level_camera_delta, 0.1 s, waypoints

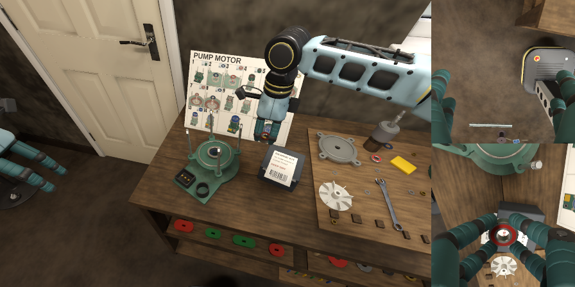R 134 362 357, 1 100 -1, 34 1 94, 12, tips 19 -14 131, 19 14 131, -19 15 131, -19 -15 131. L -380 318 200, 0 100 0, 100 0 -7, 112, tips 19 66 131, 19 -66 131, -19 -66 131, -19 66 131. Base. Head 4 48. Camera 558, 0 74 67, 100 0 0

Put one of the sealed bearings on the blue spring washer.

R432486522501501501488t500502499i500494498m500495498r500506498 L501500500499500500500 B500501500 E498500
